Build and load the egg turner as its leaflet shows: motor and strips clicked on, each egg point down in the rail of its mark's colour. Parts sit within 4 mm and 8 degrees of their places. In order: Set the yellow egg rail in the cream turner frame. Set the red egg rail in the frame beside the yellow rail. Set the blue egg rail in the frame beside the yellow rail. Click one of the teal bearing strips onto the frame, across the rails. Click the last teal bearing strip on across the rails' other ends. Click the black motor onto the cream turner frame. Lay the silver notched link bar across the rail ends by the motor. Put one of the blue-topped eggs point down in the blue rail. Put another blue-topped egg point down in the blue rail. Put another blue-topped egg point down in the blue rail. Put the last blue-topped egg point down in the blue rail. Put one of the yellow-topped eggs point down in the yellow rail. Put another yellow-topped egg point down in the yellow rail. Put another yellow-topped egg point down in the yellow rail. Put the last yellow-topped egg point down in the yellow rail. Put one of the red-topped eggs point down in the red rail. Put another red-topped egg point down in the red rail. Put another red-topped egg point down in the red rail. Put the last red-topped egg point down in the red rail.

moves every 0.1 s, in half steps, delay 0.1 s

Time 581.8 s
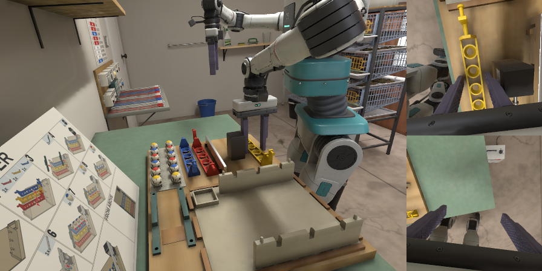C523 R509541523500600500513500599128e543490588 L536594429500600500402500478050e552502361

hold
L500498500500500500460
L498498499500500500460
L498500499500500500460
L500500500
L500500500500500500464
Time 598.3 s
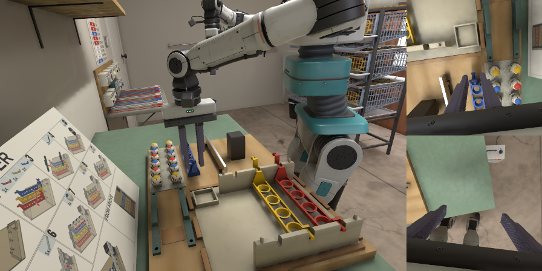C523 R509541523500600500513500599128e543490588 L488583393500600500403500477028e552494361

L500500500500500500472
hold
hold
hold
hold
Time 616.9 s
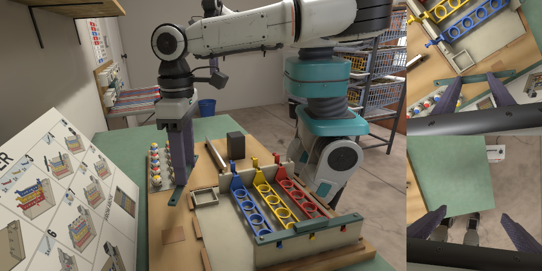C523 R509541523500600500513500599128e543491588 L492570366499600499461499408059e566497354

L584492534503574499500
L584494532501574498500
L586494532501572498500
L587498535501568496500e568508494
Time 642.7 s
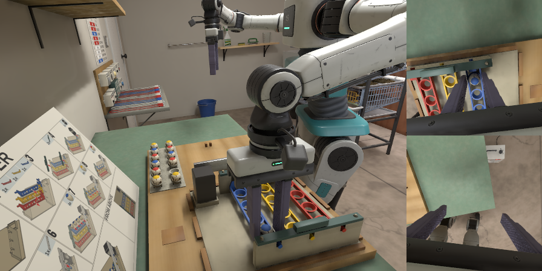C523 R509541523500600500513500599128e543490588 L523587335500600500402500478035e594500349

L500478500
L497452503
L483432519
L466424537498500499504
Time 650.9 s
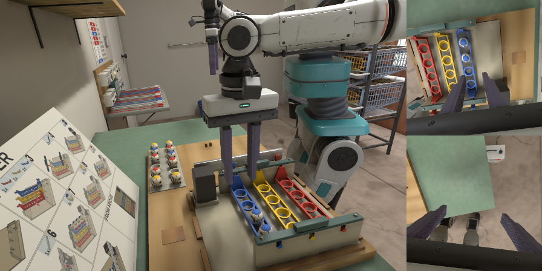C523 R509541523500600500513500599128e543490588 L508568362500600500402500478039e585499350

L438494593
L436496592
L435498594
L435498594e414484533
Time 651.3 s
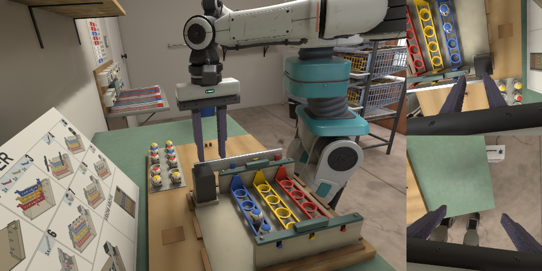C523 R509541523500600500513500599128e543490588 L496568380500600500402500478039e566496354

L434498591e415482538
L434496591e414484546
L436500592
L436502592
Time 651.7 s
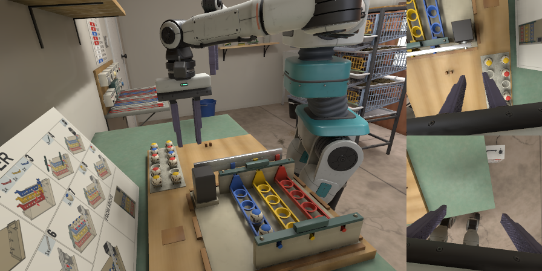C523 R509541523500600500513500599128e543490588 L482567400500600500402500478039e547493364

L438510591
L441532583
L449552571
L468556544
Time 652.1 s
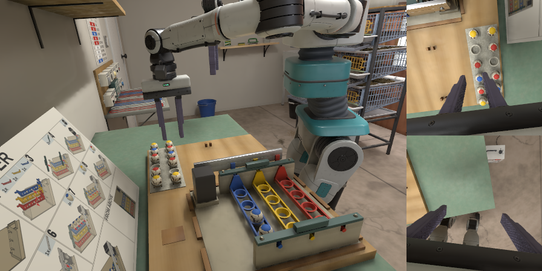C523 R509541523500600500513500599128e543490588 L470574419501600500402501478039e532495379

L485550518
L497530503
hold
hold
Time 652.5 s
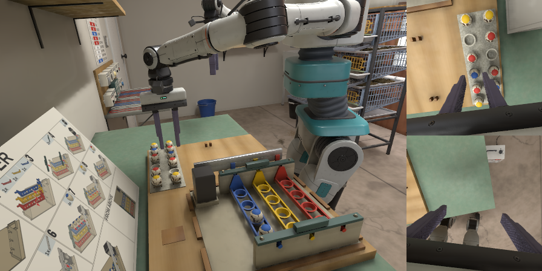C523 R509541523500600500513500599128e543490588 L468581421500600500402500478039e529498381

L500518500
L498534499
L500540500
L500536500
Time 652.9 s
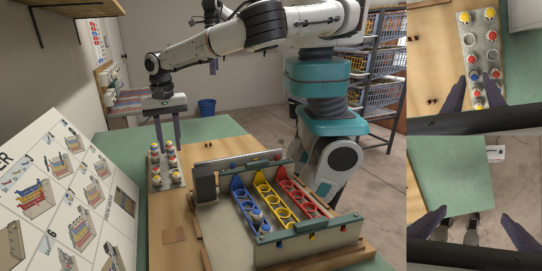C523 R509541523500600500513500599128e543490588 L468586422500600500402500478039e529500382

L501522498
hold
hold
L500500500500500500483
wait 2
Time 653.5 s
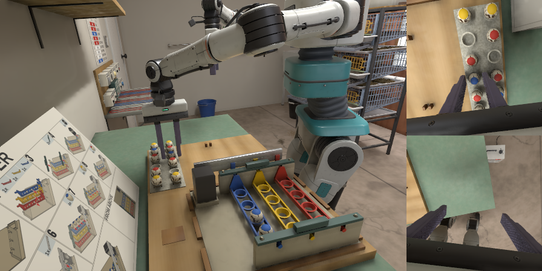C523 R509541523500600500513500599128e543490588 L468589421500600500402500478039e529502382

hold
hold
hold
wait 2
L503478499
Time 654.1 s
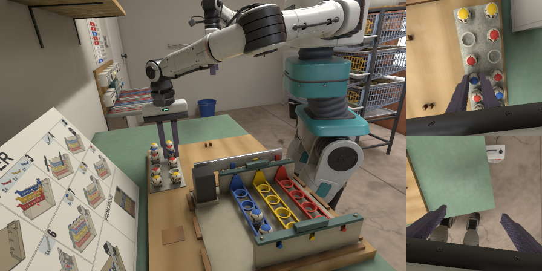C523 R509541523500600500513500599128e543490588 L468589421500600500402500478025e529502382

L506454494e507472487
L520438473
L536434451
L550444435
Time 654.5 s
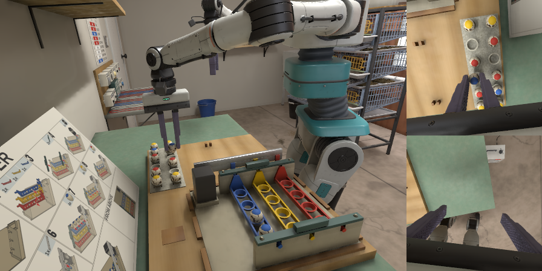C523 R509541523500600500513500599128e543490588 L472577416499600500402500478025e534496375

L558458425
L562468420
L562474420
L562476420
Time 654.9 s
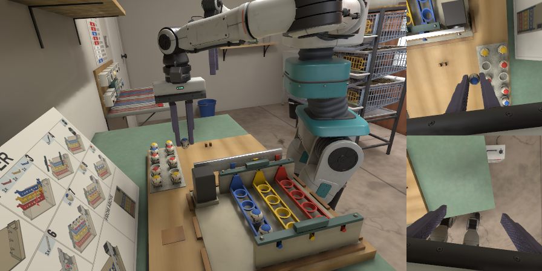C523 R509541523500600500513500599128e543490588 L485569399499600500402499478025e551494362

L565476419
L565476419
L563478418
L563478418
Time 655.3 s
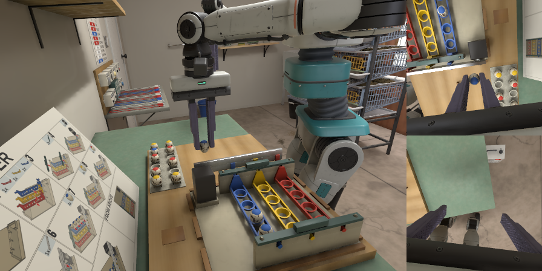C523 R509541523500600500513500599128e543490588 L499564381499600501402499478025e569496353

L563482418
L562500420
L558522425
L549552439
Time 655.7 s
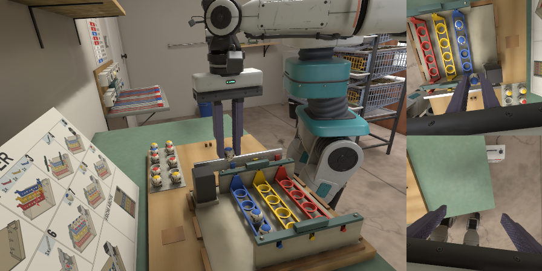C523 R509541523500600500513500599128e543491588 L512564363499600501402499478025e587499350

L537578454
L520588473
L508584488
L504564495
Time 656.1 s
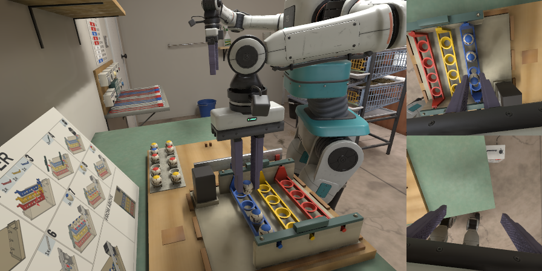C523 R509541523500600500513500599128e543490588 L518582357500600500402500478025e591500349

L501540498
L500518500
hold
hold
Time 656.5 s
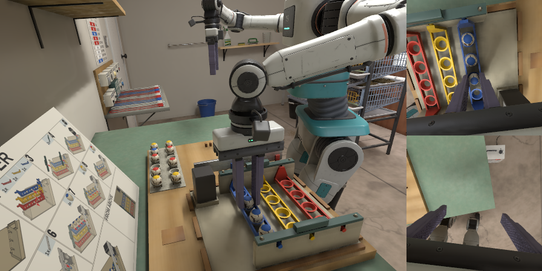C523 R509541523500600500513500599128e543490588 L518587356500600500402500478025e590499349

hold
L500500500500500500510
hold
hold
hold
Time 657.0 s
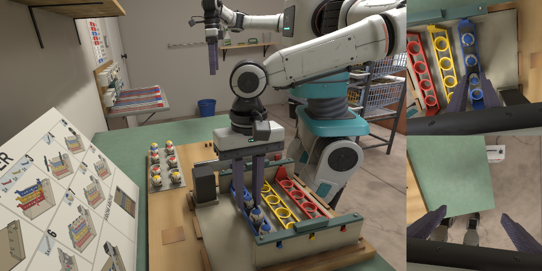C523 R509541523500600500513500599128e543490588 L518587356500600500402500478035e590499349

hold
hold
Re498500499 L499478502e506508500
L497452503
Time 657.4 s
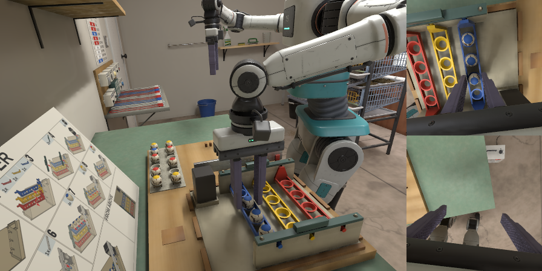C523 R509541523500600500513500599128e543490588 L518587356500600500402500478035e591500349

L487428512
L479418524500500500504
L459428545
L445452561
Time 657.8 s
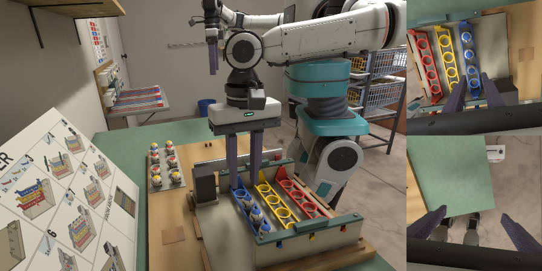C523 R509541523500600500513500599128e543491588 L513570362499600500402499478035e587499349

L434478572
L430496577
L430508579
L430512579
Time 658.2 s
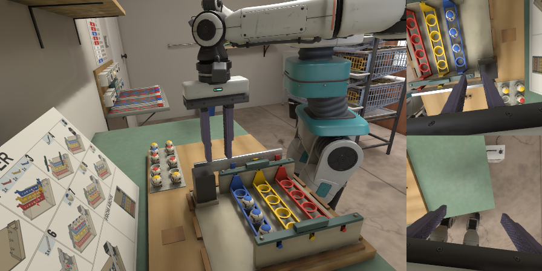C523 R509541523500600500513500599128e543490588 L500567376500600500402500478037e569496353

L430514577
L429512577e415488542
L429512577e414484550
L430510577e419492554
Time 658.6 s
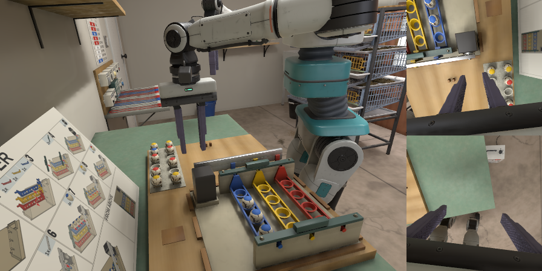C523 R509541523500600500513500599128e543491588 L484570394500600500402500478039e549493363

L430512577e421500561
L430514577
L430514577
L430514577
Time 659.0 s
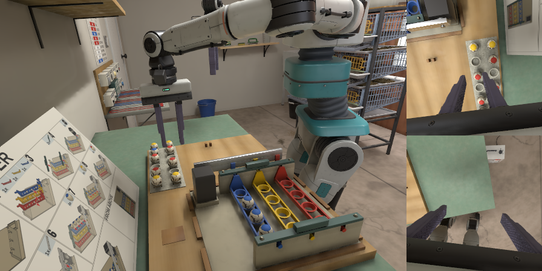C523 R509541523500600500513500599128e543491588 L469573411500600500402500478039e532494378

L431520575
L436524569
L452528551
L472530531
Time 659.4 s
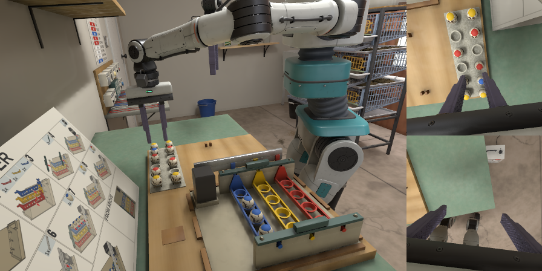C523 R509541523500600500513500599128e543491588 L454578428501600500402501478039e521498396

L488518511
L496506501
hold
hold
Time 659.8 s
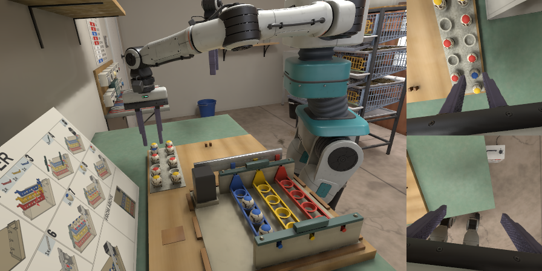C523 R509541523500600500513500599128e543491588 L453581429500600500402500478039e520499398

L500518500
L500534500
L500542500
L500536500
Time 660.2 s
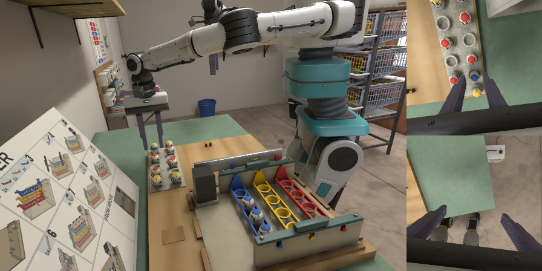C523 R509541523500600500513500599128e543491588 L453588429500600500402500478039e520502399

L500520500
L498506499
hold
L500500500500500500483
